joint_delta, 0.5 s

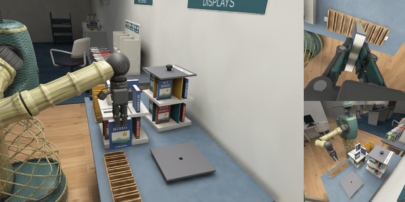R joints 128 99 69 105 -92 -106 12, 504 -757 283, 2 2 -100, -9 -100 -2, 20. Torso joints 603. Base. Camera 275 -1562 725, 38 84 -39, 92 -40 4

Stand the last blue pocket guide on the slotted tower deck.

R511445494597582518660480 B500500500
